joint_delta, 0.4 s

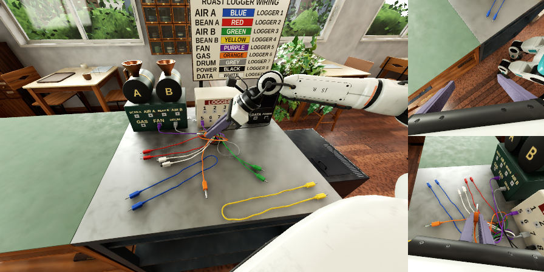R joints 111 76 -111 111 -74 51 -19, 503 -267 958, 41 47 -79, 75 -66 0, 14. L joints 94 97 -68 121 -70 98 -22, 327 393 1021, 16 -20 -97, -77 -64 0, 128. Torso joints 323. Base. Head -29 40. Camera 144 -41 1301, 67 -37 -64, -49 -87 0

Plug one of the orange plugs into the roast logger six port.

R508497490530340481762486
